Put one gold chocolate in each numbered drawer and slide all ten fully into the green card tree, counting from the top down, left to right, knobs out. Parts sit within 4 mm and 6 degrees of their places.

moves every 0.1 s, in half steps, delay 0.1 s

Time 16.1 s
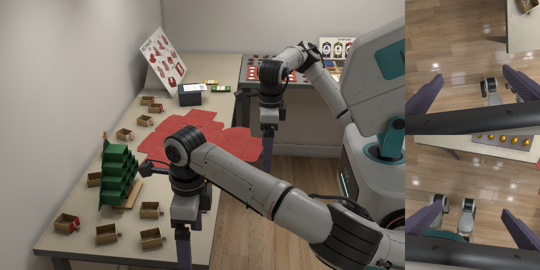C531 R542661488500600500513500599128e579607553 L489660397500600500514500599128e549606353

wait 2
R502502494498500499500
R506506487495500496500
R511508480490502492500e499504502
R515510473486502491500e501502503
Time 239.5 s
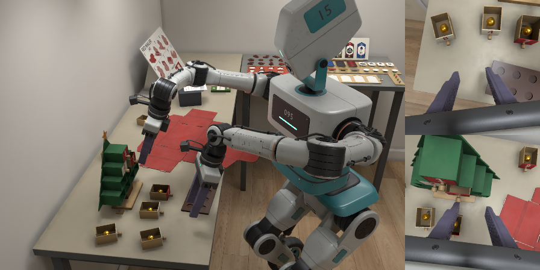C531 R444681524466594505514500599056e489634591 L486699477466594495485500599057e565625432

R487500500
hold
R506496500
R517490506
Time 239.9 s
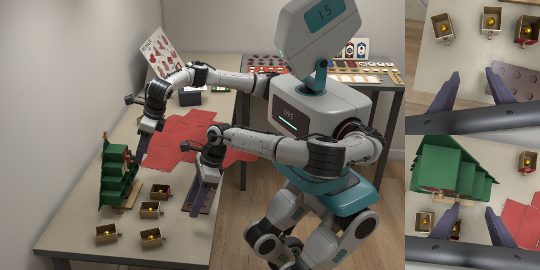C531 R441681524466594505514500599056e489634590 L486699477466594495485500599057e565625432

R519484530500498500500
R516482558
R512478584501498498500e504492582
R510476601501496498500e511494599
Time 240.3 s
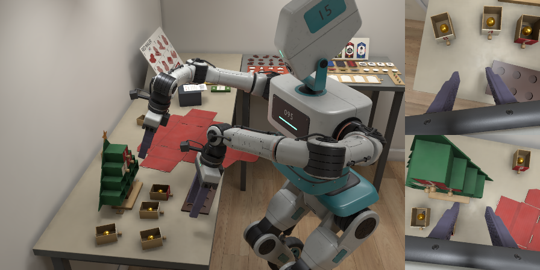C531 R445678531465594504513500599056e489633598 L486699477466594495485500599057e565625432

R508474608500496500500e518496603
R507474610501496498500
R503474611501496498500
R499474609501496498500
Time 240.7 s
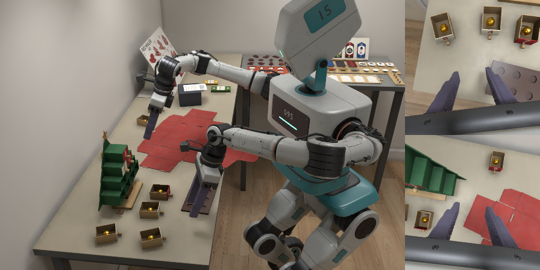C531 R446673554465594503510501599056e493632619 L486699477466594495485500599057e565625432

R493474609
R491472609502496501500
R485472607502496501500
R481470607503496499500e535502552
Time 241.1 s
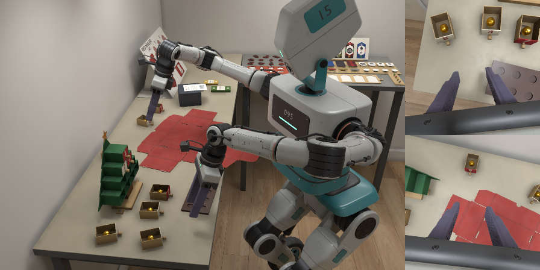C531 R445667578466594502507501600056e500635637 L486699477466594495485500599057e565625432

R479472607
R479472607500498500500
R479472607500496500500
R479470607502496501500
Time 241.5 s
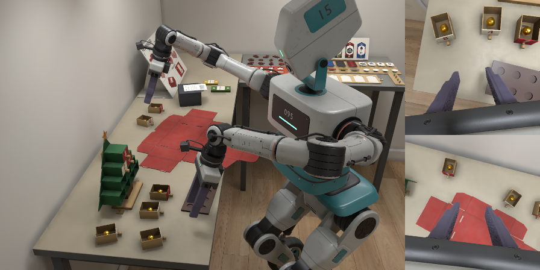C531 R441661601466594501504501600056e507636647 L486699477466594495485500599057e565625432

R481470606502496501500
R482472608
R481472607502498501500
R481472606502496501500e511486506
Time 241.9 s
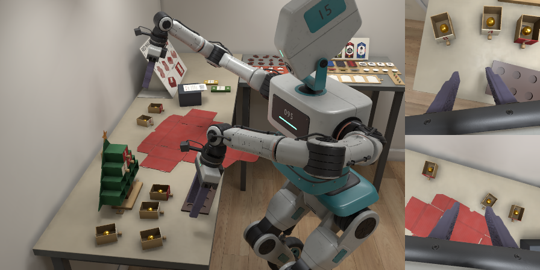C531 R437654625466594500501501600056e512637652 L486699477466594495485500599057e565625432

R484470604502496501500
R483472600501498503500
R487480576501498503500
R490486547
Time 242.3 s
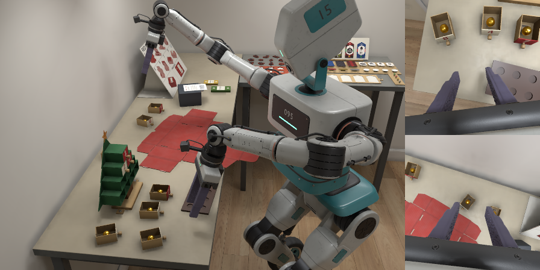C531 R433648647466594498498501600056e513634652 L486699477466594495485500599057e565625432

R494492523504500501500
hold
hold
hold
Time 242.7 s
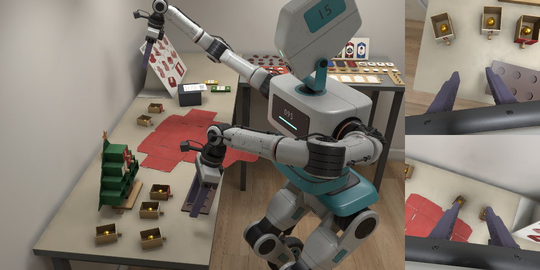C531 R432647654466594499497500600056e512632651 L486699477466594495485500599057e565625432

B500500501
B496500509
B490500523
R501496496 B484499539
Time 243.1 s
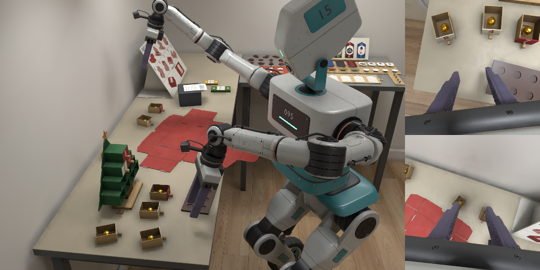C531 R431647653466594499497500600056e512632650 L486699476467594494484500599057e567625432

R499496496 B478499553
L501500498 B474499563
R501500498 B472499567
L503500499 B473498566
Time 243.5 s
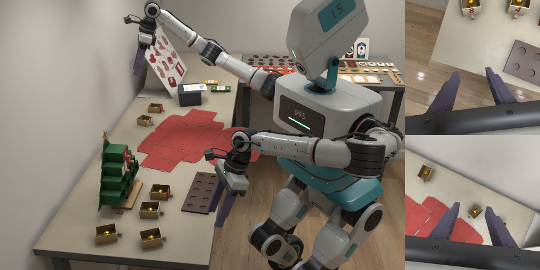C531 R425647630466594494482500598056e505632640 L506699464468594489469500595057e592625433

L500500500 B475498562
B478499553
B483499540
R499500502 B490499524
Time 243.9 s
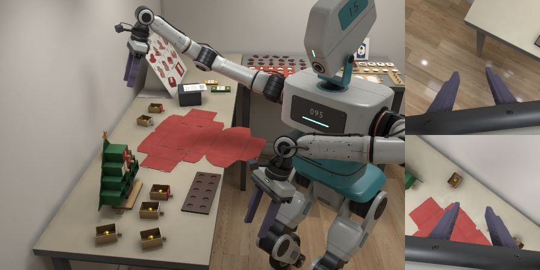C531 R422647601468594488464500593056e499632626 L534699453470594484452500588057e624625438

R499502504 L497500501 B499500511
R499502504 L495502503 B510500514
R499500497 L498502499 B522501530
B532501547
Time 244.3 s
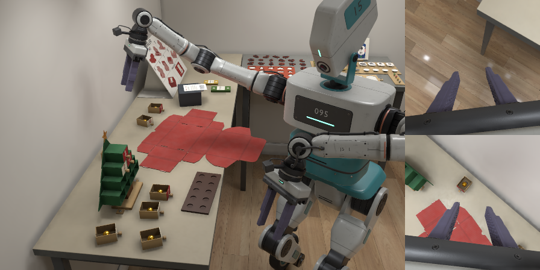C531 R421646591469594486458500591056e496632620 L540699450471594481447500585057e631625440

L502502494 B536502555
R499500497 B535502553
B527501542
B515500524
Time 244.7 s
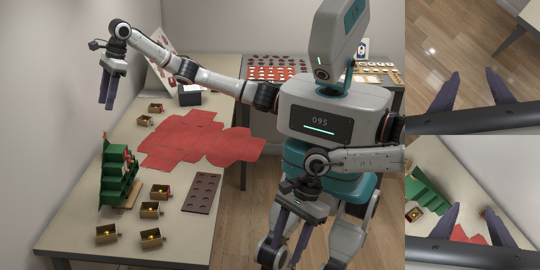C531 R409647548471594481445500583056e479632589 L549699427474594478435500576057e640625432

R502500507 L499498504 B504500504
R501498509 B501501489
B503500477
R500500500 L498502499 B506500467
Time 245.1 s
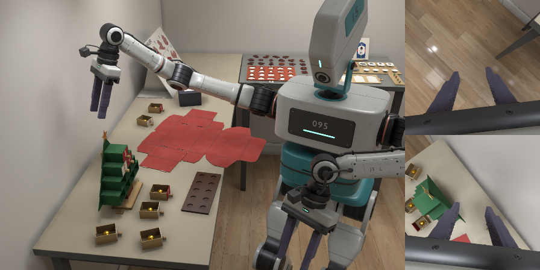C531 R407646540472594481443500582056e476632581 L550699422475594477432500574057e641625429

R499502502 B509500457
L497498501 B511500448
R499500502 B513499440
B514499433
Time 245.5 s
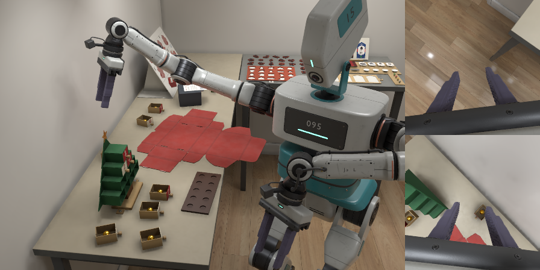C531 R406646562469594484453500588056e480632595 L533699427472594480442500582057e624625423

L499500502 B515499428
B515499424
R500500500 B516499422
B516499422
